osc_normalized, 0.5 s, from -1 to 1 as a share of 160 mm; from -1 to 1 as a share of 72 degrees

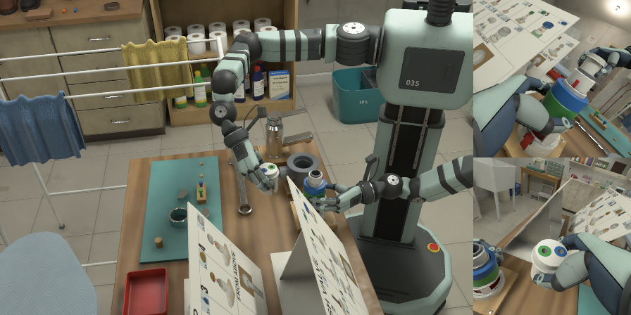R 473 -360 178, -15 53 -84, 96 28 0, 39, tips 13 13 104, 20 64 105, 5 65 105, -8 35 47. L 407 -244 92, -12 -99 -8, -99 12 -2, 52, tips 15 -9 105, 21 -73 107, 6 -72 105, -9 -37 48. Base. Camera 1326 -134 950, -74 -26 -62, -29 95 -6

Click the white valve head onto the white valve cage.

[-0.119, 0.198, 0.110, 0.001, 0.000, 0.278, 0.41, 0.000, 0.000, 0.000, 0.000, 0.000, 0.000, 0.000, 0.000, 0.000, 0.000, 0.000, 0.000, 0.000, 0.000, 0.000, 0.000, 0.000, 0.000, 0.09, -0.008, 0.000, 0.000, 0.000, 0.000, 0.000, 0.000, 0.000, 0.000, 0.000, 0.000, 0.000, 0.000, 0.000, 0.000]
